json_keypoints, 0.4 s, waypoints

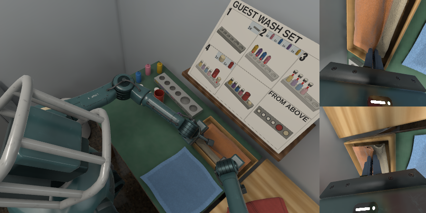R 582 -241 54, 54 0 -84, -84 0 -54, 4. L 582 -46 54, 54 -1 -84, -84 0 -54, 4. Base. Camera 112 -287 939, 38 44 -81, 79 -61 4
{"right": {"points": [517.5, -240.9, 155.0, 592.1, -240.6, 60.2, 571.7, -240.5, 47.3]}, "left": {"points": [517.0, -44.7, 154.6, 571.8, -45.6, 47.2, 592.1, -45.7, 60.3]}, "base": [0.0, 0.0, 0.000]}

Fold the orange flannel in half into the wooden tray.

{"right": {"points": [517.9, -242.1, 153.3, 586.8, -241.4, 54.5, 569.5, -241.3, 44.5]}, "left": {"points": [516.7, -45.5, 153.5, 568.9, -46.0, 44.9, 586.1, -46.1, 55.1]}, "base": [0.0, 0.1, 0.000]}
